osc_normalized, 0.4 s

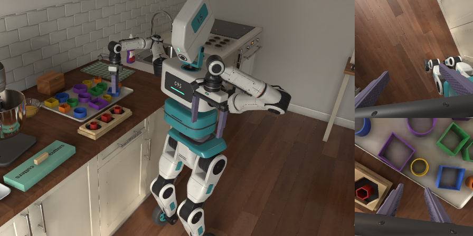R 189 -494 95, 0 1 -100, -72 -70 -1, 54. L 320 360 310, 0 0 -100, 0 -100 0, 128. Base. Camera 1234 1130 1017, -61 -62 -50, -74 66 8

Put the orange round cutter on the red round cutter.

[-0.346, -0.465, -0.001, 0.007, 0.006, -0.096, 0.16, 0.000, 0.000, 0.000, 0.000, 0.000, 0.000, -1.00, 0.000, 0.000, 0.000]
